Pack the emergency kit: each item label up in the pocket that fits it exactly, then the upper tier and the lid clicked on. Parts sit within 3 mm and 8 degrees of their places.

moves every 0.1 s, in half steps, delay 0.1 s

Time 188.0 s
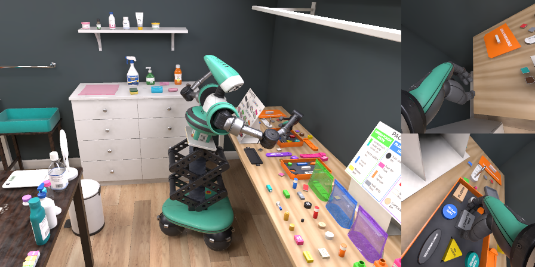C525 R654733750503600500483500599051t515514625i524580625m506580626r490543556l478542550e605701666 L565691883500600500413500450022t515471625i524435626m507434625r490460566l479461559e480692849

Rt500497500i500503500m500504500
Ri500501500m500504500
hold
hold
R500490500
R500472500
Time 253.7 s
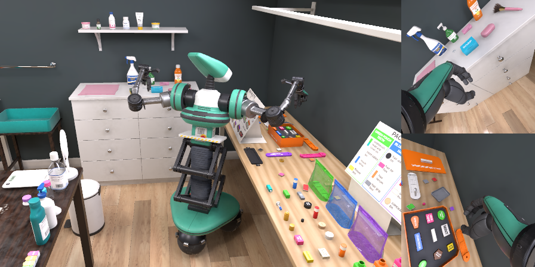C525 R668677754500600501560499580026t515526624i523567626m506568625r490540566l479539559e611669673 L402683850501600501506501400022t515471625i524435626m507434625r490460566l479461559e395679753

R500452502e499438487 L501454502e494422484
R501458502e499440487 L501458502e494428484
R502460500e498440489 L500458500e493430486
R500458500e498442489 L500458500e495432488
R500462500e500446490 L500462502e494436490
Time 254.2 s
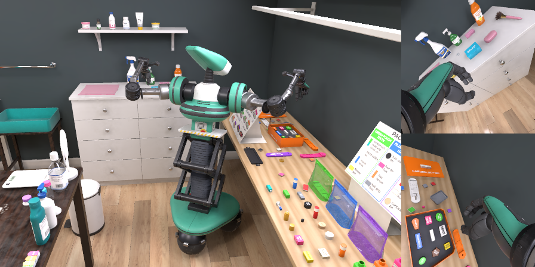C525 R668666754500600501560499580026t515526624i523567626m506568625r490540566l479539559e611652670 L403672850501600501506501400022t515471625i524435626m507434625r490460566l479461559e393658749

R500458502e500442490 L500460502e494432490
R500456502e500438492 L500456500e495426488
R501456502e500436492 L502456500e496424491
R502464500e500438492 L501464502e496426491
R501474502498500500500e498440491 L501474502500500500500e498428491
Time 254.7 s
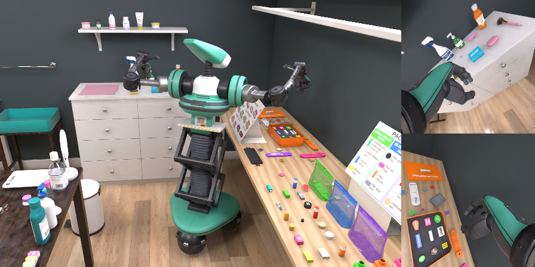C525 R668655755500600501560499580026t515526624i523567626m506568625r490540566l479539559e611636668 L403660850501600501506501400022t515471625i524435626m507434625r490460566l479461559e392640746

Re497458495 L500488502498500501500e502448492
L500498502e503474497
L501502502500500500500
hold
R500496500
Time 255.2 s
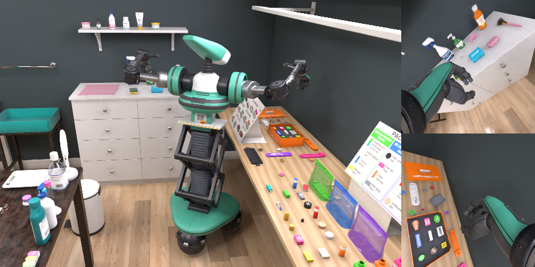C525 R668653755500600500560500580026t515526624i523567626m506568625r490540566l479539559e610628667 L403658851500600500506500400022t515471625i524435626m507434625r490460566l479461559e392629745

hold
R499502506500498500500t500499500i500502500m500501500
R497516522500492500500
R494536544500486500500 L500498500
R490558568500478500500t500499500
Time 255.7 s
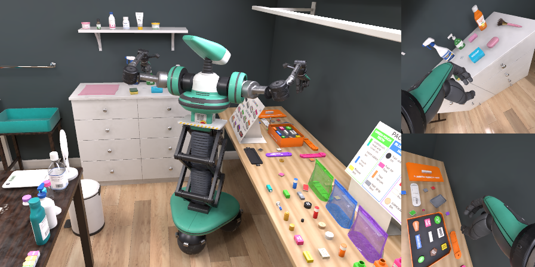C525 R667655758500600500558500582028t515525624i523569626m506568625r490540566l479539559e611628668 L403658850500600500506500400022t515471625i524435626m507434625r490460566l479461559e392629745

R488572585500470500500
R484584599500466500500
R485588605502464500500
R483592607502464499500
R485590607502464499500
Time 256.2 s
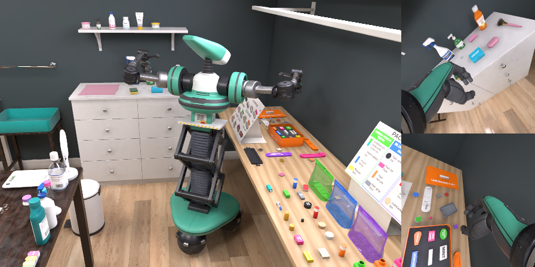C525 R664674781499600500533501594029t515525624i523569626m506568625r490540566l479539559e623631679 L403658850500600500506500400022t515471625i524435626m507434625r490460566l479461559e392629745

R482590609500464498500
R482590609500464500500
R483592607502464500500
R485588603502466499500
R487580598502468499500
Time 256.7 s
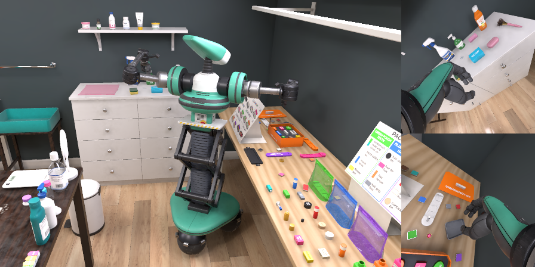C525 R659698808499600499502501600029t515525624i523569626m506568625r490540566l479539559e636641702 L403658850500600500506500400022t515471625i524435626m507434625r490460566l479461559e392629745

R488570585502472499500
R490556569502478499500
R491544553500482498500
R495530538500488498500
R496518524502492499500
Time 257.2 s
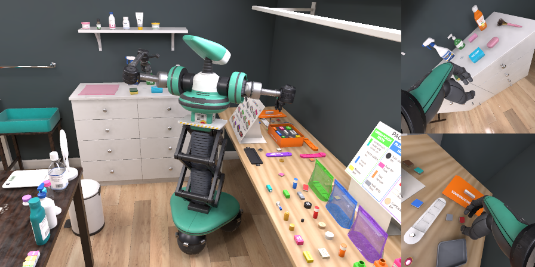C525 R656713827500600499481501598029t515525624i523569626m506568625r490540566l479539559e639651723 L403658850500600500506500400022t515471625i524435626m507434625r490460566l479461559e392629745

hold
R500500502
hold
hold
hold
B504502501
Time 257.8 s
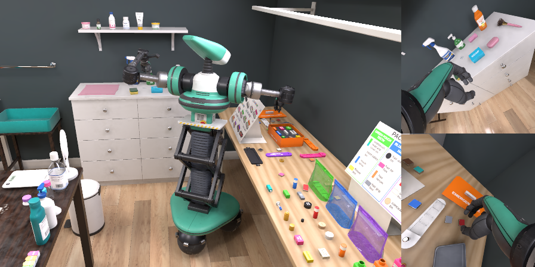C525 R656715829500600500479500598029t515525624i523569626m506568625r490540566l479539559e639653727 L403658850500600500506500400022t515471625i524435626m507434625r490460566l479461559e392629745

B511506501
B520510502
B528514502
B535518503
B540521502
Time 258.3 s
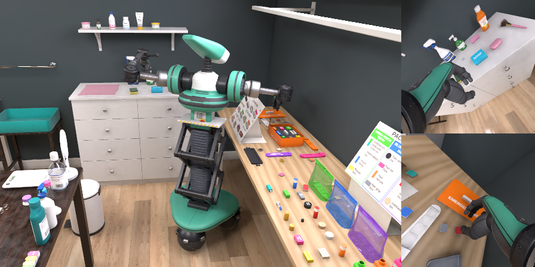C525 R654714839500600501479499598029t515525624i523569626m506568625r490540566l479539559e638653735 L401658859500600501506501400022t515471625i524435626m507434625r490460566l479461559e391629752

B543523503
B543523503
B541521503
B536518502
B530515502
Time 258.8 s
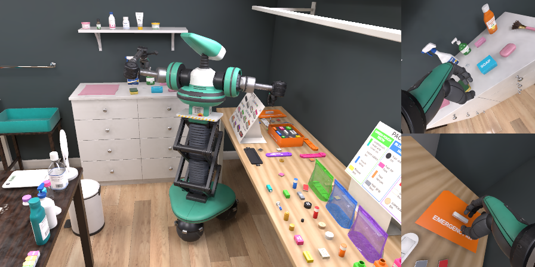C525 R650714865500600500478500597029t515525624i523569626m506568625r490540566l479539559e634653760 L396658882500600500507500400022t515471625i524435626m507434625r490460566l479461559e387629774

B521512502
R501498494500500500500 B512507501
hold
R499496494
R501498496
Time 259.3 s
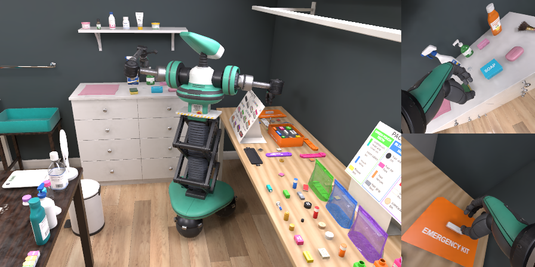C525 R648715873500600500477500597029t515525624i523569626m506568625r490540566l479539559e633653771 L394658890500600500508500400022t515471625i524435626m507434625r490460566l479461559e385629784

hold
hold
hold
hold
hold
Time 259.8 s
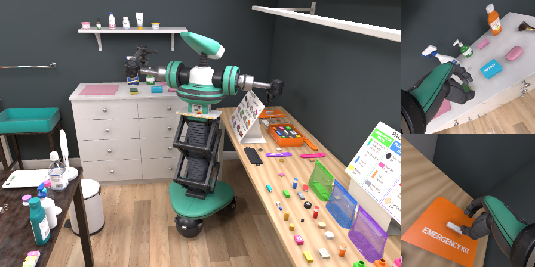C525 R648715873500600500477500597029t515525624i523569626m506568625r490540566l479539559e633653771 L394658890500600500508500400022t515471625i524435626m507434625r490460566l479461559e385629784

hold
hold
R502510499
R505524497500502500500
R510542494
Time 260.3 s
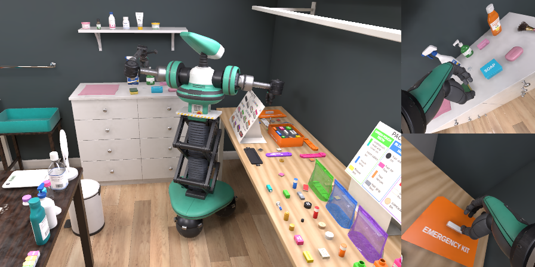C525 R649716873500600500477500597029t515525624i523569626m506568625r490540566l479539559e633653771 L394658890500600500508500400022t515471625i524435626m507434625r490460566l479461559e385629784

R514552493500504500500
R514558493
R509556496500502500500
R505550497
R500540498
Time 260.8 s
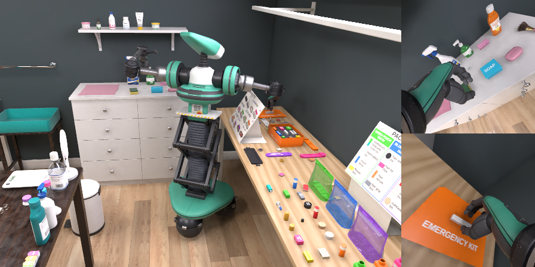C525 R651729872500600500480500598029t515525624i523569626m506568625r490540566l479539559e632658773 L395658890500600500508500400022t515471625i524435626m507434625r490460566l479461559e385629784

R500528500
R500516500
R500508500
hold
hold
